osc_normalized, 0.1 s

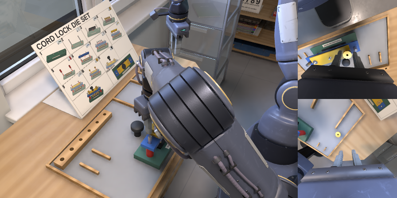R 497 -307 161, 0 0 -100, 71 -71 0, 28. L 396 61 131, 0 0 -100, 43 90 0, 35. Base. Camera 147 561 740, 35 -65 -67, -88 -47 0

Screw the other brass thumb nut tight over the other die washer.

[0.003, 0.031, -0.027, 0.000, 0.000, 0.077, 0.26, -0.005, 0.002, 0.048, 0.001, 0.002, 0.015, 0.36, 0.000, 0.000, 0.000]
